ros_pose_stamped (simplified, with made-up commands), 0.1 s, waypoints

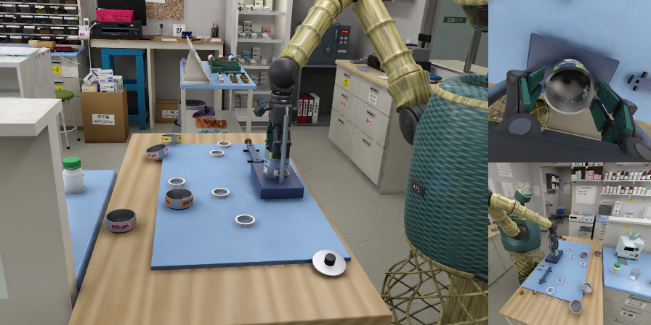R 525 -253 135, 1 0 -100, -3 -100 0, 84. Base. Camera 847 945 581, -17 -91 -37, -99 17 4
pose: {position: {x: 0.5254, y: -0.2528, z: 0.1351}, orientation: {x: -1.000, y: 0.016, z: -0.003, w: 0.002}}
gripper: {position: 0.0842}
base: {forward: 0.0000, left: 0.0000, turn_left: 0.000}

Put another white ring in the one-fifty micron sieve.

pose: {position: {x: 0.5254, y: -0.2530, z: 0.1375}, orientation: {x: -1.000, y: 0.016, z: -0.004, w: 0.000}}
gripper: {position: 0.0837}
